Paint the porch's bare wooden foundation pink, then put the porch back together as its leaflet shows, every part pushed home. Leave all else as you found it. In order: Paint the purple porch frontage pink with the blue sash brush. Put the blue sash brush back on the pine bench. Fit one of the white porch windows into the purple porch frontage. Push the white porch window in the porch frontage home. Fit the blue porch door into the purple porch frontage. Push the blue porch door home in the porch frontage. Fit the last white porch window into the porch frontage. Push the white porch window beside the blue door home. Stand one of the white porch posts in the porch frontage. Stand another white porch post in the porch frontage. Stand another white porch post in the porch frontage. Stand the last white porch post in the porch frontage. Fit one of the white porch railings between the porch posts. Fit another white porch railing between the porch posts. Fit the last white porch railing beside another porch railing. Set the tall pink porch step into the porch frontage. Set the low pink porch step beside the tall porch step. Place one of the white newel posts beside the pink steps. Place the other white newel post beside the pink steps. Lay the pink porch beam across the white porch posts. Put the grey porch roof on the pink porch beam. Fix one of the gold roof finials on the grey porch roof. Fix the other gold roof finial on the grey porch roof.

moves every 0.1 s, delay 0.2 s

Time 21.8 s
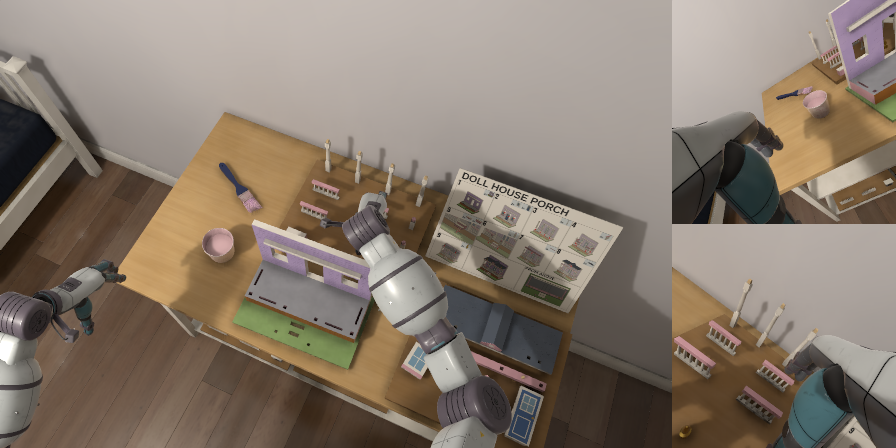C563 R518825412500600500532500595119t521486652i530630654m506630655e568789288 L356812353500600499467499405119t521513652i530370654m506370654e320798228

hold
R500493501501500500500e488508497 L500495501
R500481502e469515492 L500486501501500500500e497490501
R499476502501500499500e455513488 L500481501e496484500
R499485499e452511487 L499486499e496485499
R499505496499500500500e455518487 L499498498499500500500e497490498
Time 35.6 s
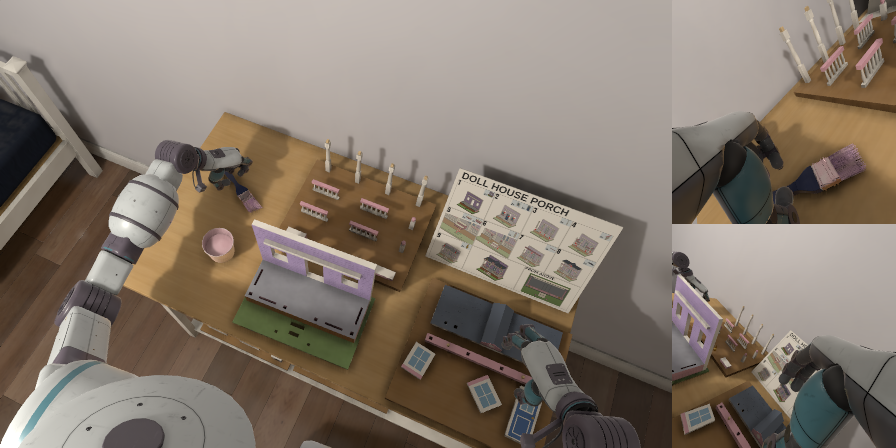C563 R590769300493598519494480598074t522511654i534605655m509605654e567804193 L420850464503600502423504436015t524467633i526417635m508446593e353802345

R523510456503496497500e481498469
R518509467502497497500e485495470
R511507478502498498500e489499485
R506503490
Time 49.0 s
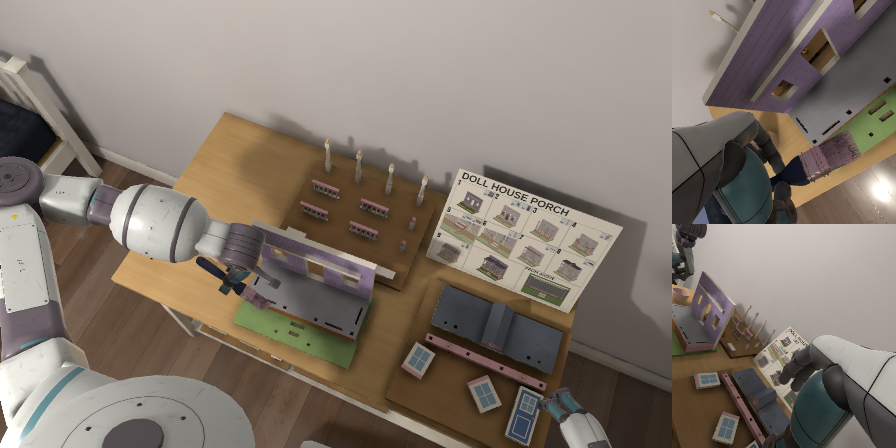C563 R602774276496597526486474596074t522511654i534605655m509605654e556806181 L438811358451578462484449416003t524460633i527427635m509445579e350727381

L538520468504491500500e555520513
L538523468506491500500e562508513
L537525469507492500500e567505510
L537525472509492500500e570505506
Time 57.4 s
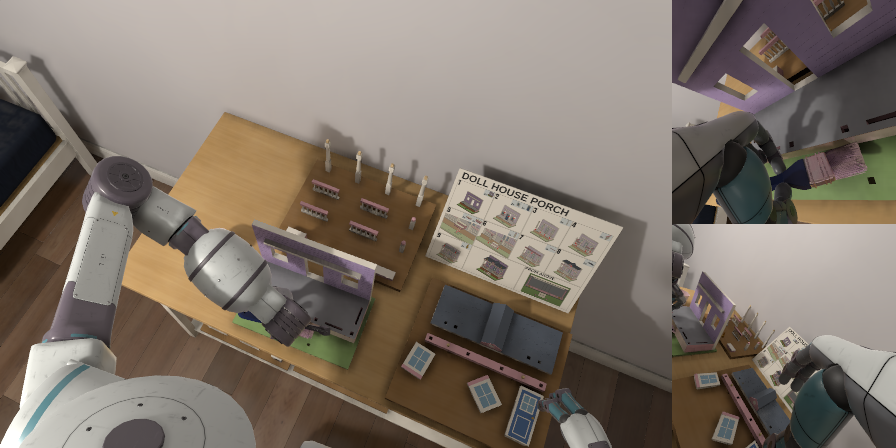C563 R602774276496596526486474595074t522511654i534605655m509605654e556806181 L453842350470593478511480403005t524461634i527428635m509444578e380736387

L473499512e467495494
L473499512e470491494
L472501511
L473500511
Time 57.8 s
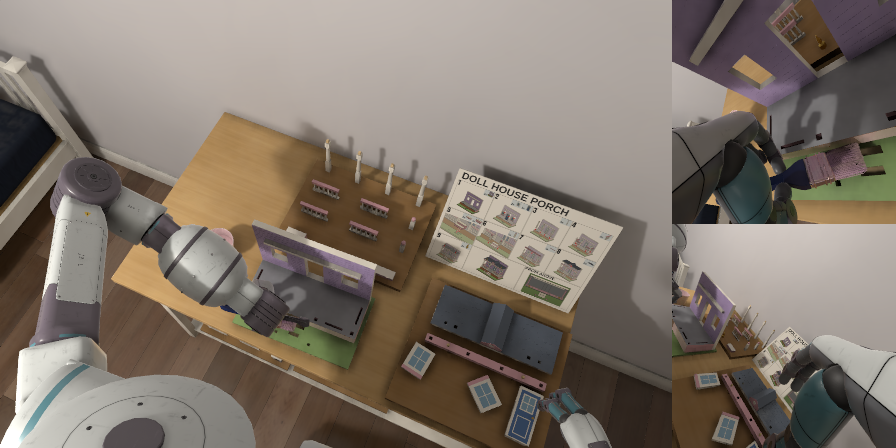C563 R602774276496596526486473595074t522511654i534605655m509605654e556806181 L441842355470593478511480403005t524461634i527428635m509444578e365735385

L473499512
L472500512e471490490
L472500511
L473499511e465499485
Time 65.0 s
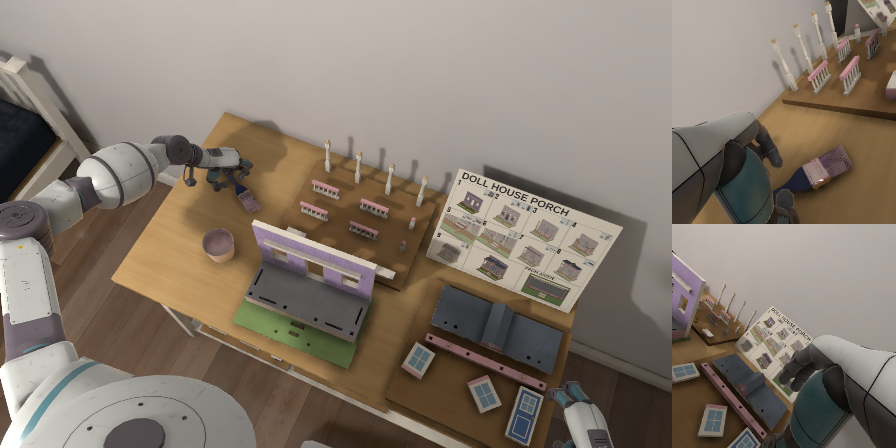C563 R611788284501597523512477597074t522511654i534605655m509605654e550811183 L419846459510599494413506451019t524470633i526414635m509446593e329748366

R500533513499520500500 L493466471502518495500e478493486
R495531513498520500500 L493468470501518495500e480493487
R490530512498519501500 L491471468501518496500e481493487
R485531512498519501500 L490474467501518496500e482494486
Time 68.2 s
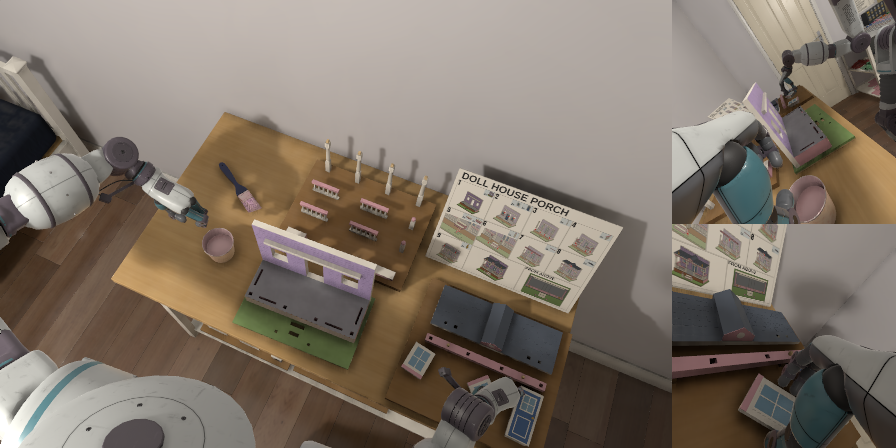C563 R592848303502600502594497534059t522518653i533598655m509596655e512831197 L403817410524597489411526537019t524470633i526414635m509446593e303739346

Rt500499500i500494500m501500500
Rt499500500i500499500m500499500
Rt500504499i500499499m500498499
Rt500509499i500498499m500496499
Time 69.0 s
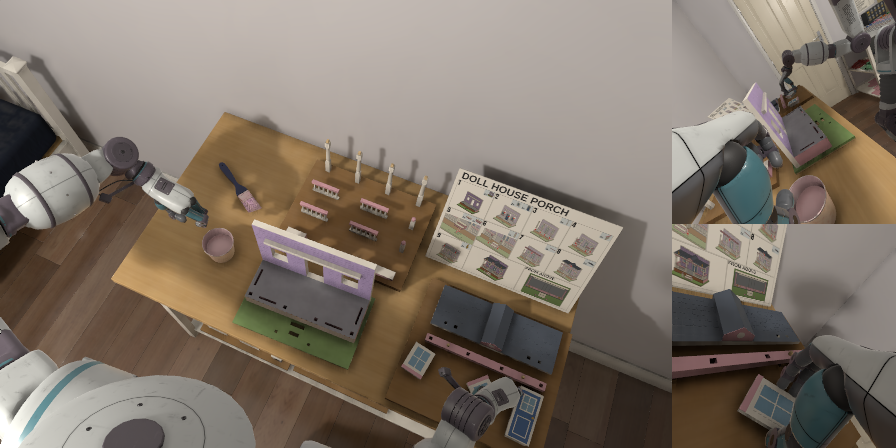C563 R592848303502600502594497534054t522520653i534594654m509594655e512831197 L403817410524597489411526537019t524470633i526414635m509446593e303739346

R500483500
R500482501
R500488500
hold
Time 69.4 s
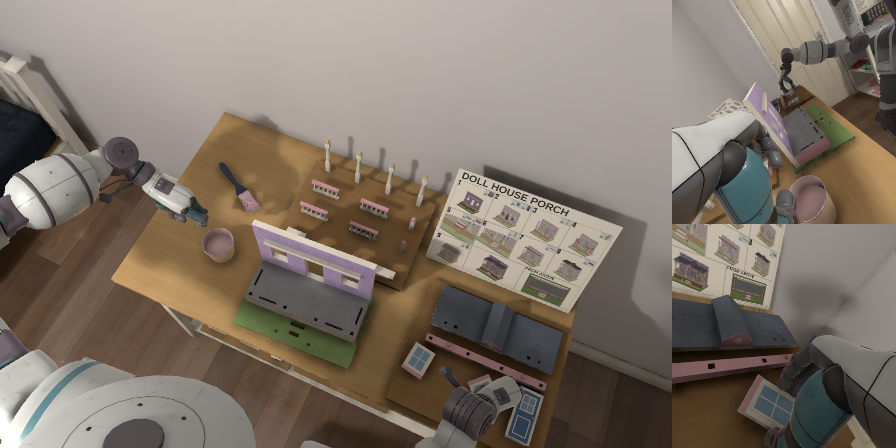C563 R592842303502600502594497534054t522520653i533594655m509593655e515831198 L403817410524597489411526537019t524470633i526414635m509446593e303739346

hold
hold
R498495505498499498500
R495490512497498494500
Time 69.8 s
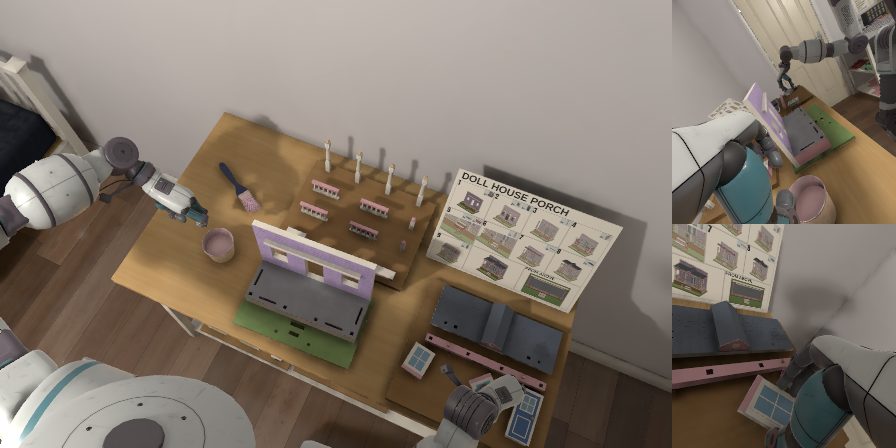C563 R592841303502600502594497534054t522520653i533594655m509593655e515831199 L403817410524597489411526537019t524470633i526414635m509446593e303739346

R488485525496496490500
R480483536494495487500
R474482541493493485500e514503525
R470485541493491485500e514502522
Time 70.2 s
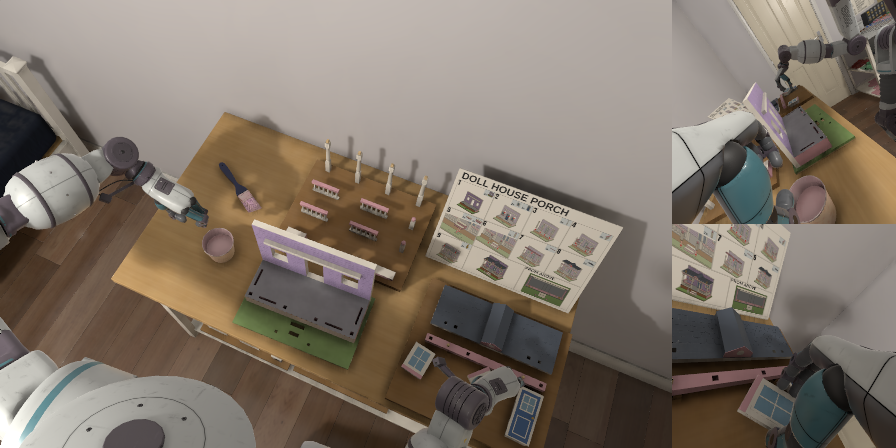C563 R589836310513599497592489539054t522520653i533594655m509593655e519832205 L403817410524597489411526537019t524470633i526414635m509446593e303739346

R468489536494490486500e510502518
R468493531494489486500
R468494527494488486500
R468496522495488487500
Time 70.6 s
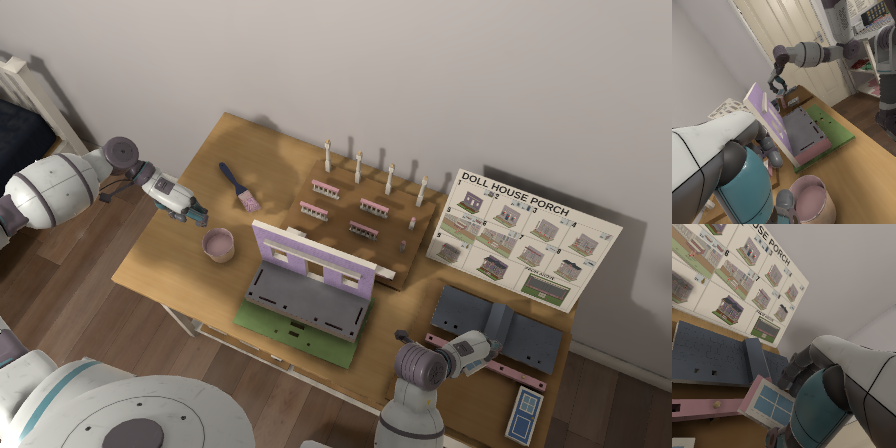C563 R575829327539592490580472554054t522520653i533594655m509593655e523833213 L403817410524597489411526537019t524470633i526414635m509446593e303739346

R468498518495487488500e507497498
R468499515495486487500e509496495
R469499511496486487500e509496492
R469501508496487488500e509496490
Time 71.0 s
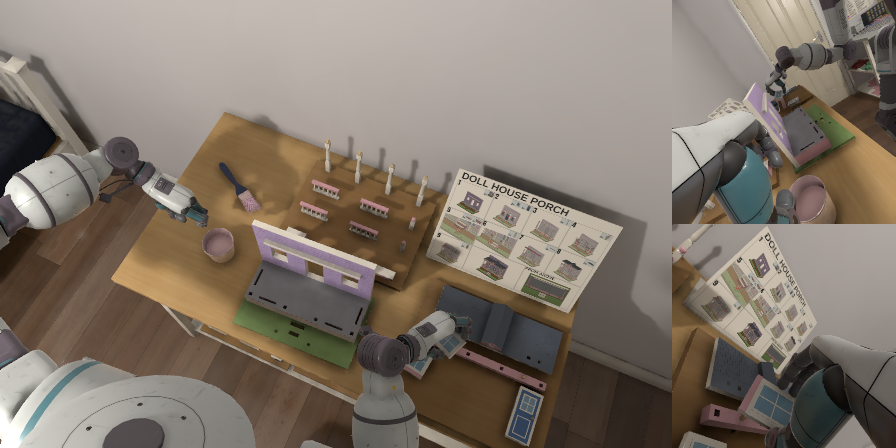C563 R564827335556583491564464568054t522520653i533594655m509593655e526832214 L403817410524597489411526537019t524470633i526414635m509446593e303739345

R470500507496486489500
R471500506496486488500
R471503503497486488500
R472502502497486488500
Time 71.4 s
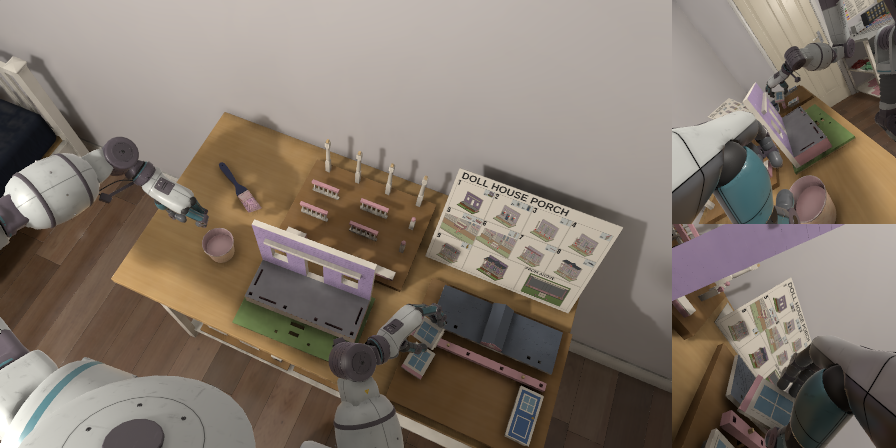C563 R551826339571570500541459581054t522520653i533594655m509593655e530830210 L403817410524597490411526537019t524470633i526414635m509446593e303739346

R473501501497485488500
R473501501497485489500e519490489
R474502500498485489500e520490490
R475502501498485488500e519490491
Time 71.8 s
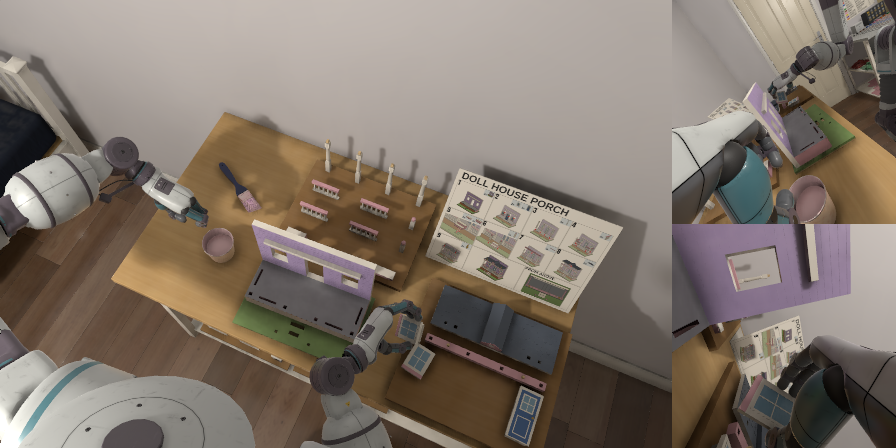C563 R539826341582556513515457589054t522520653i533594655m509593655e535827205 L403817410524597489411526537019t524470633i526414635m509446593e303739346

R475502500498485488500e518490492
R476500501499485488500e519489494 L500498500501500499500
R477501500498485489500e519489494
R478500501498485488500e520488497 L500500500500500500500
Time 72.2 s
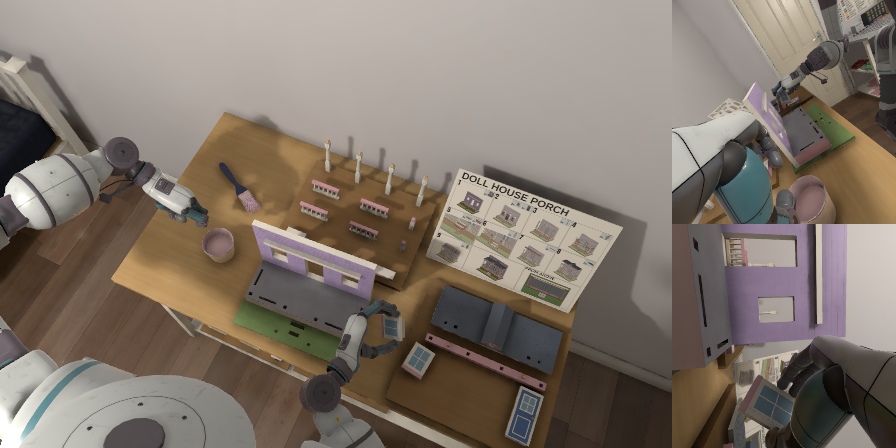C563 R528826342586541530488460591054t522520653i533594655m509593655e543823201 L403817410524597490411526537019t524470633i526414635m509446593e303739345

R479499502499485488500e520488499
R480500503500485488500e521488500
R480500503499486488500e521489502
R481498504499486488500
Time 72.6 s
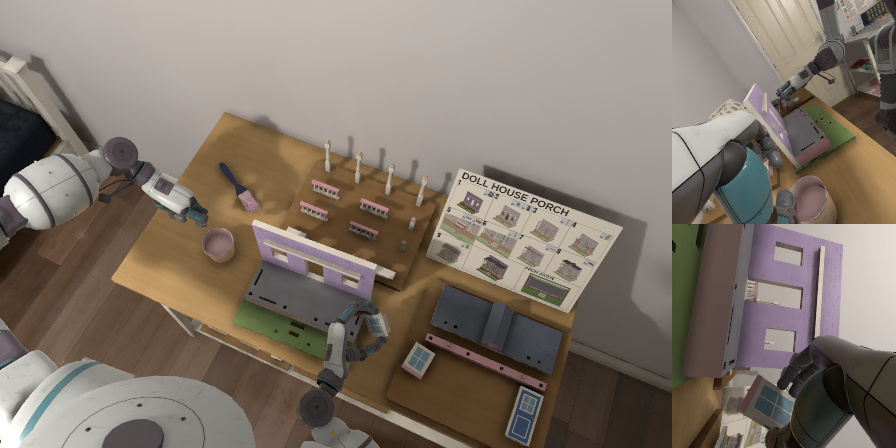C563 R517825343583524550458467585054t522520653i533594655m509593655e551818201 L403817410524597490411526537019t524470633i526414635m509446593e303739345

R482497506500485488500
R483498508500485488500
R485497510500485488500
R486496512500485488500
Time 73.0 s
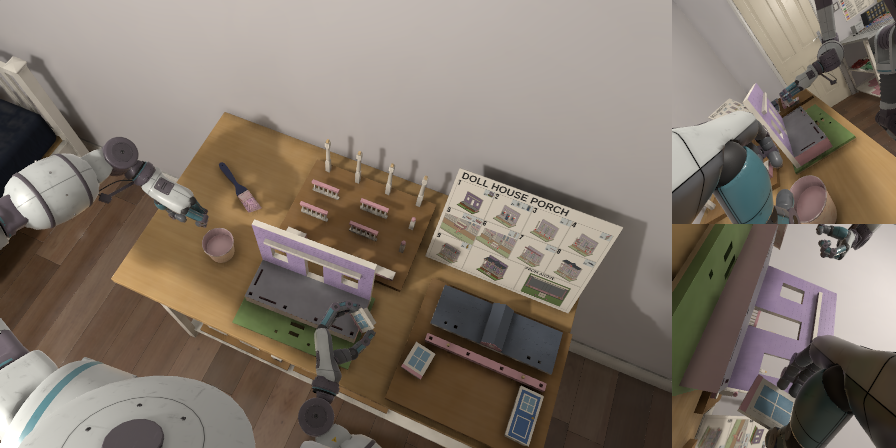C563 R509824346575512565439476575054t522520653i533594655m509593655e559814203 L403817410524597490411526537019t524470633i526414635m509446593e303739345

R487496514501485488500
R489497517501485488500
R493498520501486489500
R497498522501487490500
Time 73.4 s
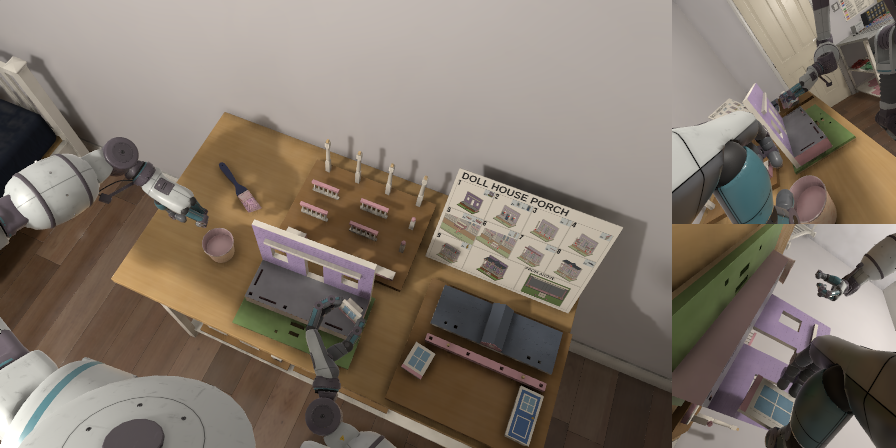C563 R502822351560499580421488560054t522520653i533594655m509593655e567810209 L403817410524597490411526537019t524470633i526414635m509446593e303739345

R500499520501490492500
R503501516500493494500
R503501509500496497500e510493509
hold
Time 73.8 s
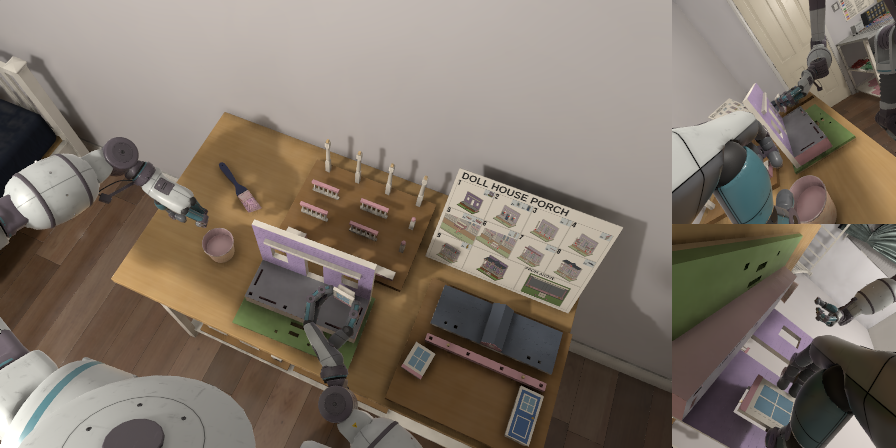C563 R500822360546490588411499546054t522520653i533594655m509593655e573806215 L403817410524597490411526537019t524470633i526414635m509446593e303739345

hold
hold
R502501503
R503502506
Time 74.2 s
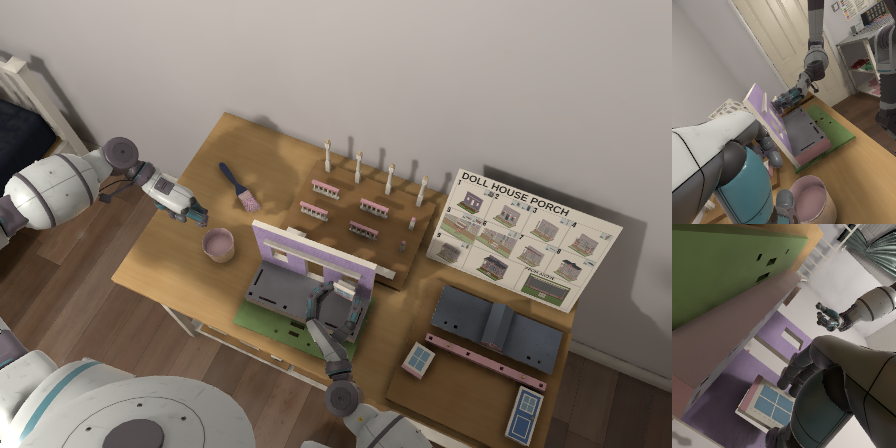C563 R500822361543489589410501544054t522520653i533594655m509593655e575805216 L403817410524597490411526537019t524470633i526414635m509446593e303739345

R503501506
R502500505
R501500504
R500500503
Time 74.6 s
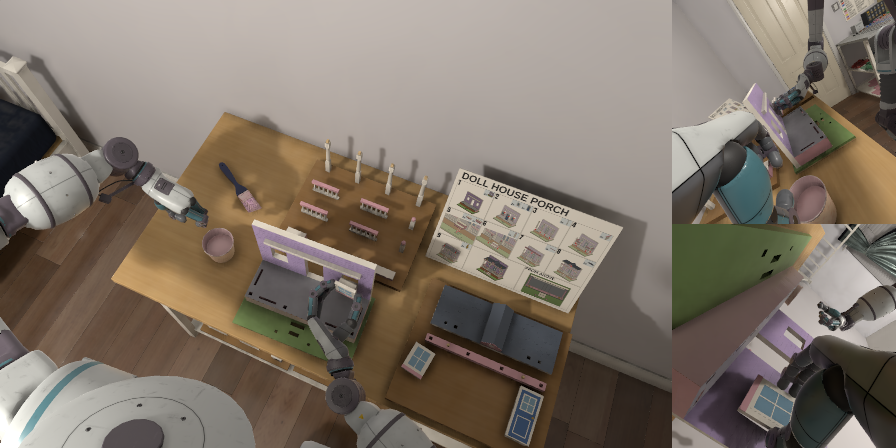C563 R501822363544489589410501544054t522520653i533594655m509593655e574806217 L403817410524597490411526537019t524470633i526414635m509446593e303739345

R500500502499498500500
R501500502498497501500
R503499503496496502500
R504498503495494502500
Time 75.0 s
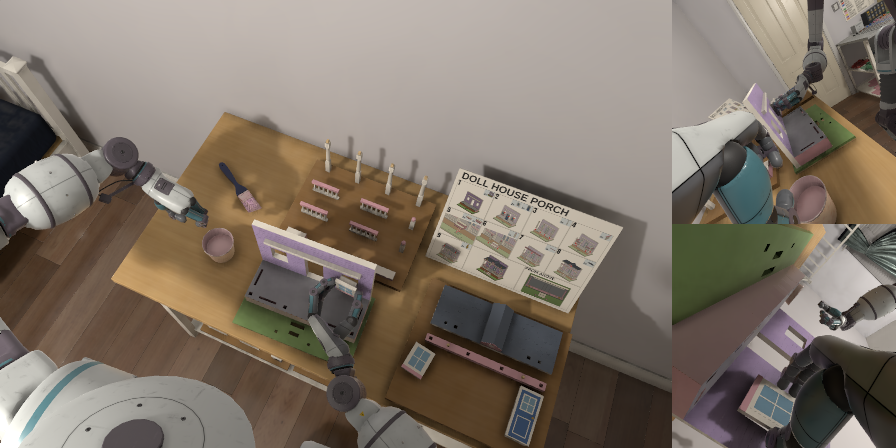C563 R501822364542490590409501542054t522520653i533594655m509593655e575805218 L403817410524597490411526537019t524470633i526414635m509446593e303739345

R504499503496494501500
R504499502498495501500t499510499i500496499
hold
R501500501
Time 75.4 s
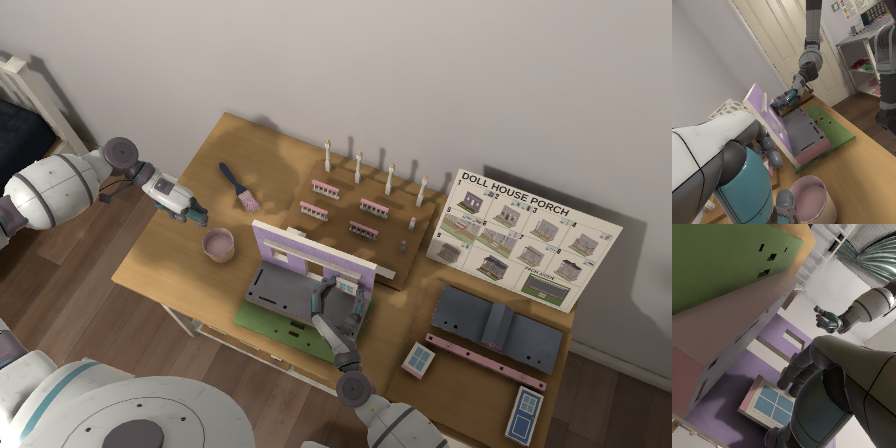C563 R503822366534497594406501534054t522520653i533594655m509593655e580800219 L403817410524597490411526537019t524470633i526414635m509446593e303739345

hold
hold
R501500501
R501500503501500499500
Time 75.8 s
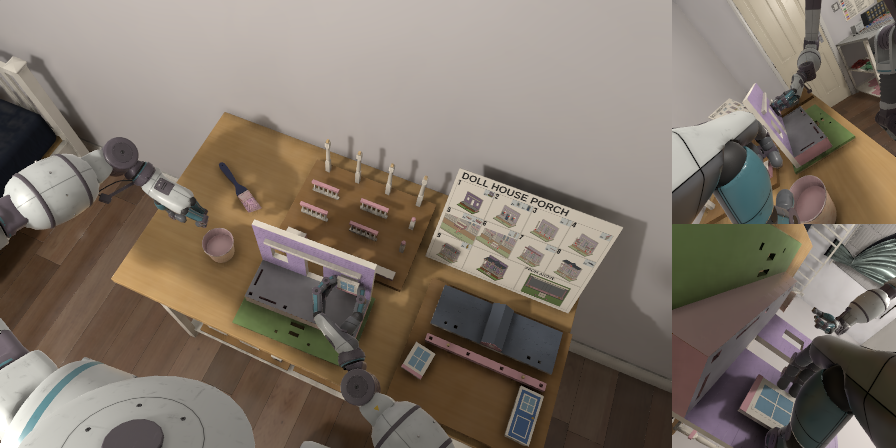C563 R503822366534497594406501534053t521520653i533594654m509593655e581800219 L403817410524597490411526537019t524470633i526414635m509446593e303739345

R501501504502500499500
R501501503
R501500501501500500500
hold
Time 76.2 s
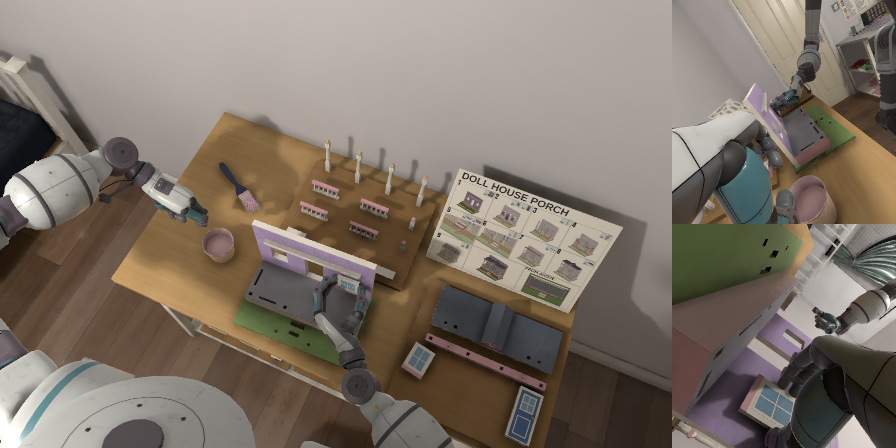C563 R503822367534495594406501534054t521520653i533594654m509593655e580801219 L403817410524597490411526537019t524470633i526414635m509446593e303739345

hold
Rt501507499i500497500m500496499
Rt500502500i500499500m500499500
Rt500499500i500501500m500501500
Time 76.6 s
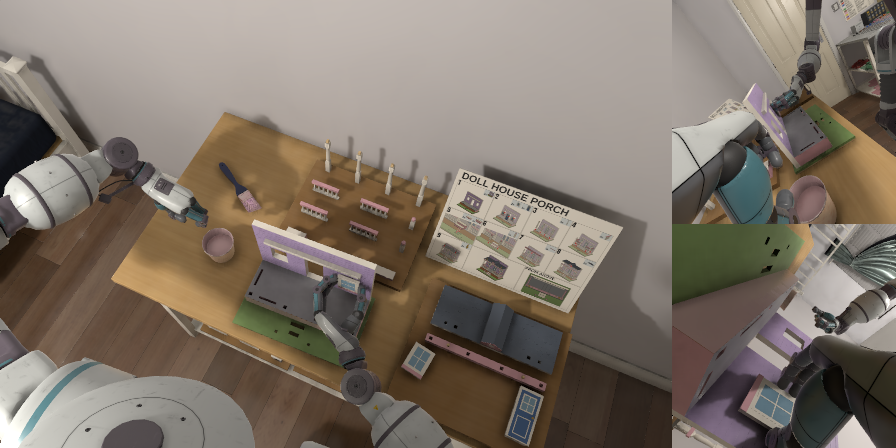C563 R503822367534494594406501534054t521520653i534594655m509594655e580801219 L403817410524597490411526537019t524470633i526414635m509446593e303739345

hold
Rt500499500i500501500m500501500
Rt500498500i500501500
Rt500496500i500503500m500503500
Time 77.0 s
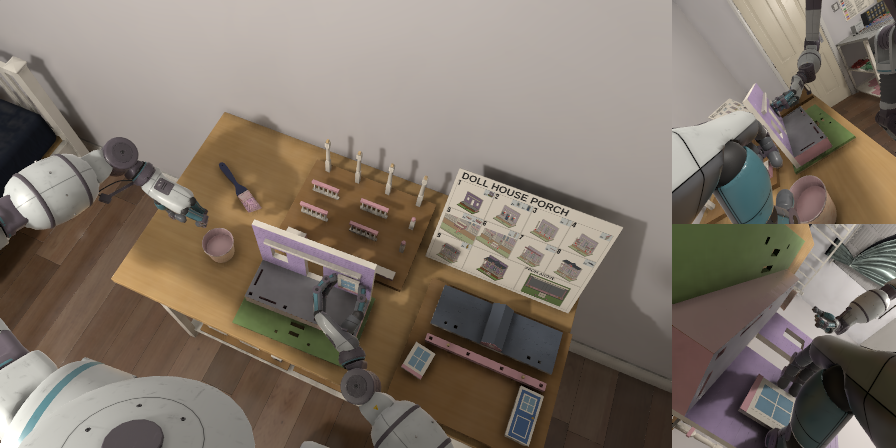C563 R503822367534494594406501534056t521519653i534595655m509595655e580801219 L403817410524597490411526537019t524470633i526414635m509446593e303739345

Rt500492500i500506500m500508500
Rt500491500i500506500
Rt500492500
Ri500502500
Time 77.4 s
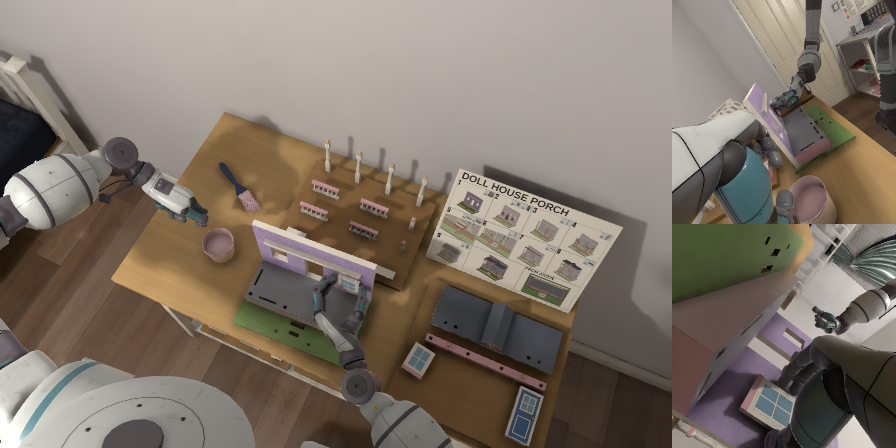C563 R503822367534494594406501534066t521515653i534600655m509601655e580801219 L403817410524597490411526537019t524470633i526414635m509446593e303739345

hold
R500500500t501498500
R499500494
R499501488500500500500t501500500
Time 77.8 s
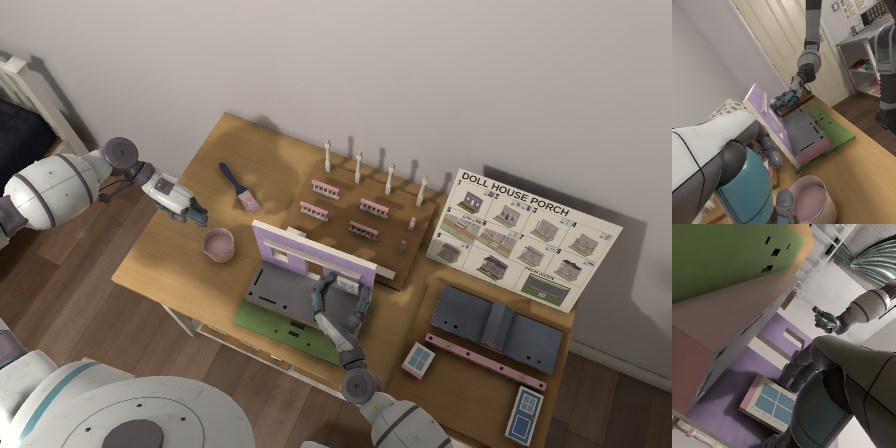C563 R503822367534494594406501534073t521509653i534603655m509603655e580801219 L403817410524597490411526537019t524470633i526414635m509446593e303739345

R506503485499503501500t500503500
R515504486497506502500t500504500
R521505489496508502500e507490490
R520505492497507502500e507491493
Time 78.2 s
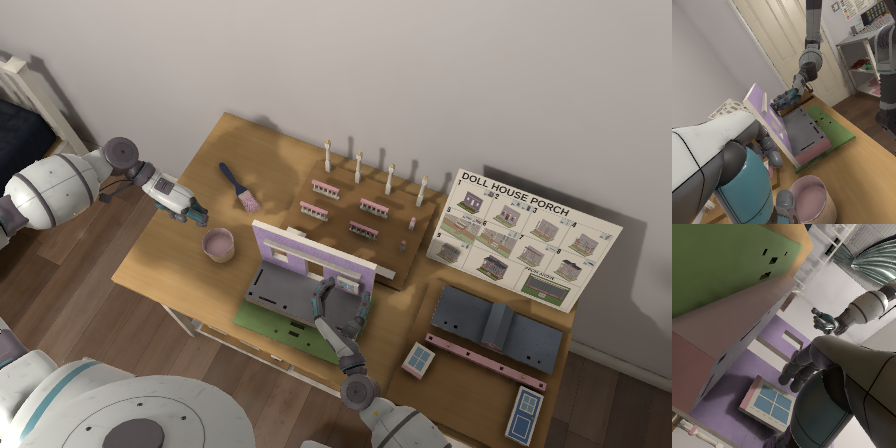C563 R505823362537496593407500537073t522510653i534603655m509603655e581799214 L403817410524596490411526537019t524470633i526414635m509446593e303739345

R513503497498504501500e503496496
R506502502499502500500
R503499505
R502500505
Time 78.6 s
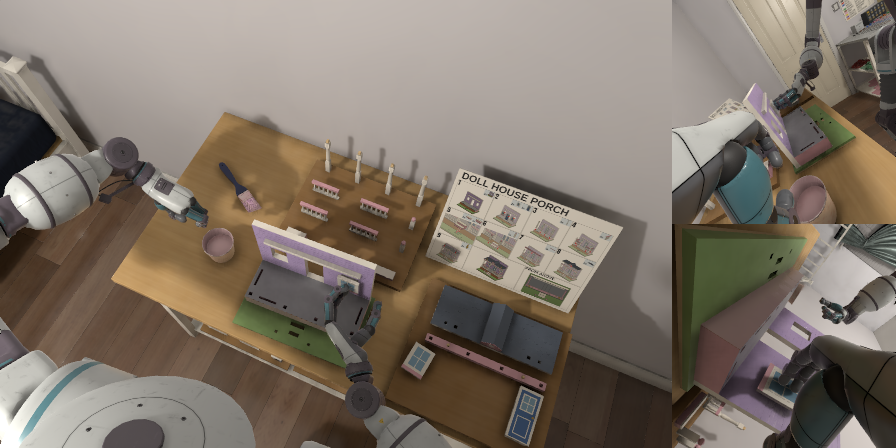C563 R513825360544501590410500544071t522512653i534603655m509603655e582796213 L403817410524597490411526537019t524470633i526414635m509446593e303739345

hold
hold
hold
R498500494m499500500
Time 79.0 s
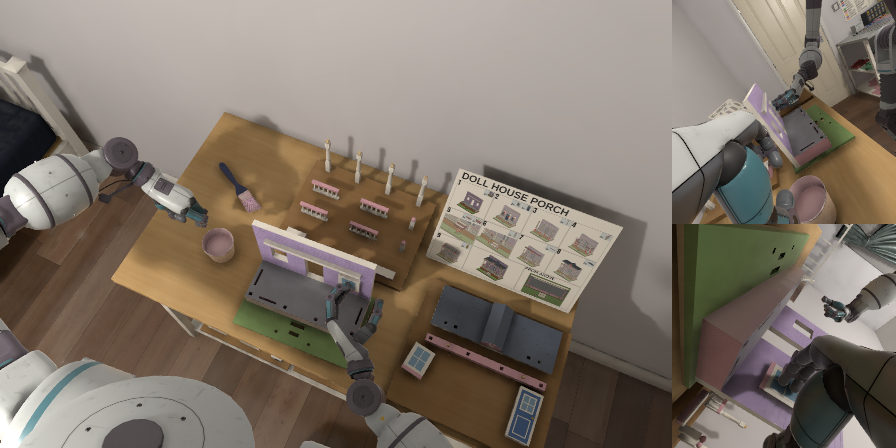C563 R513825361544500590410500544070t522512653i534603655m509603655e582797213 L403817410524597490411526537019t524470633i526414635m509446593e303739345

R497500487499501500500
R501504485495500499500
R510507486490500498500
R522510486485500498500m501500500
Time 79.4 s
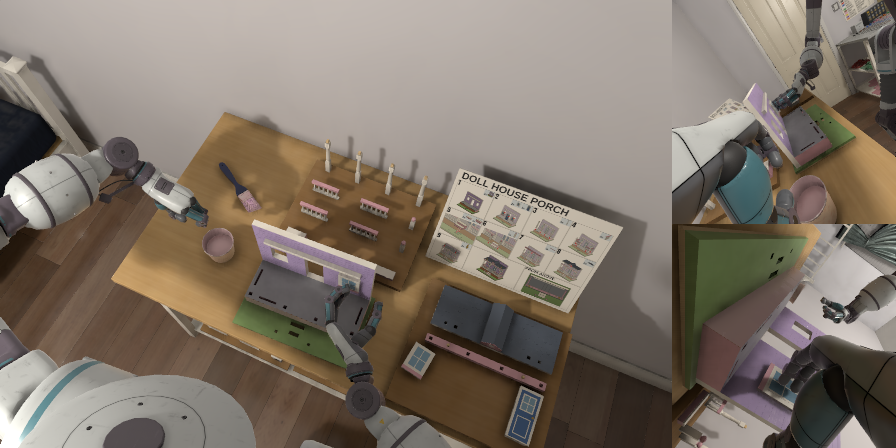C563 R513825356544503590410502544070t522512653i534603655m508603655e584794211 L403817410524597490411526537019t524470633i526414635m509446593e303739345

R531512486482500498500t500499500i500502500m501502500e534453506
R537511486481501499500t500497500i500503500m500503500
R540509486480502499500i500503500m500503500
R540507486480502500500
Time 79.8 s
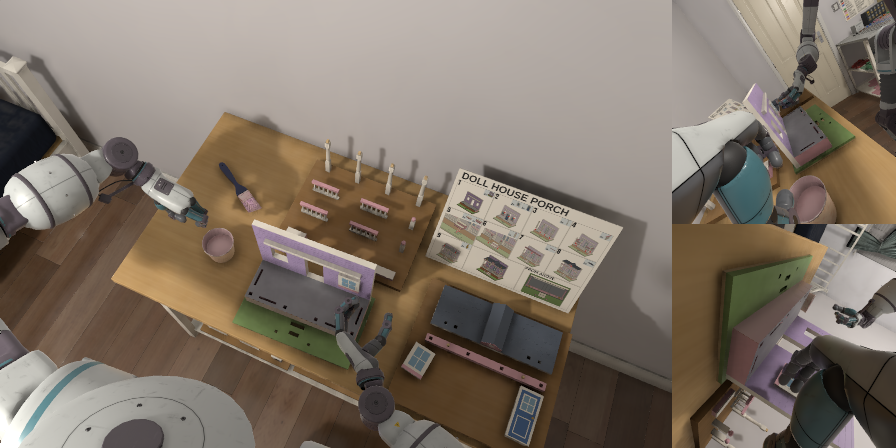C563 R522830351544520587410514542072t522512653i534604655m509604655e596777212 L403817410524597490411526537019t524470633i526414635m509446593e303739345

R541504486480503501500
R542501484480504503500
R543499484481505504500
R543497483481505504500
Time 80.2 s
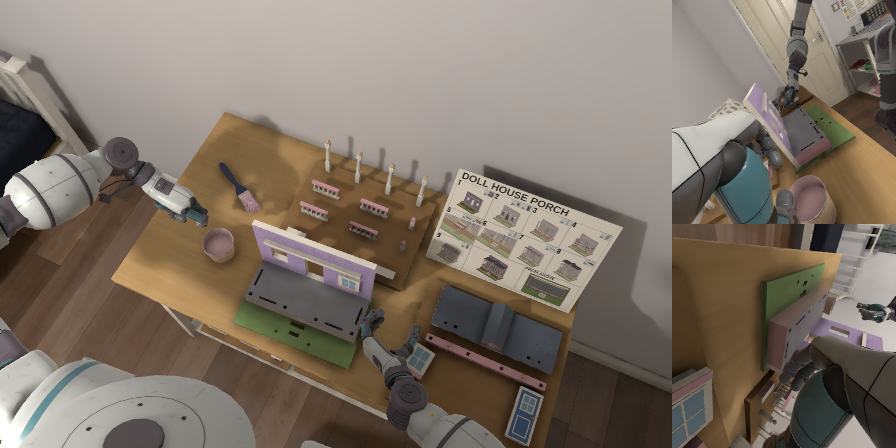C563 R540834344547544577412525540076t522510653i534606655m509606655e606755213 L403817410524597490411526537019t524470633i526414635m509446593e303739345

R543496482482505505500
R541495482483505506500
R540496481484506507500
R539495481485506508500
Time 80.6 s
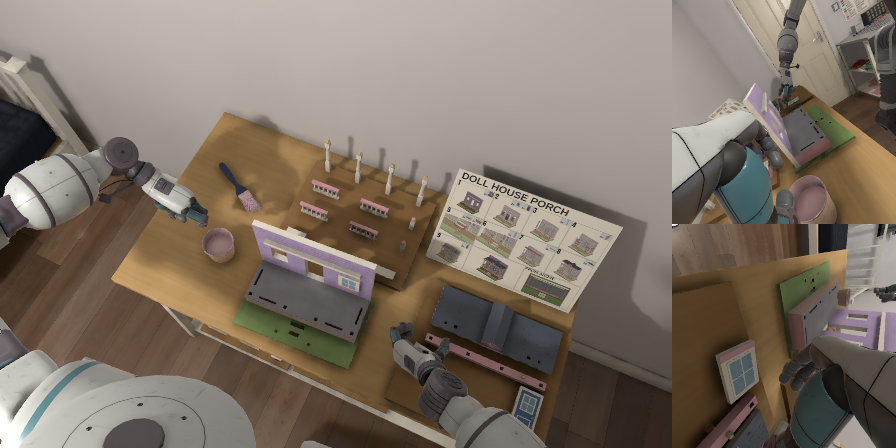C563 R558834335548565559413530538076t522510653i534606655m509606655e609736209 L403817410524597490411526537019t524470633i526414635m509446593e303739345

R539495480486505509500
R538496479487505510500
R538497478488505510500
R539498477488505510500
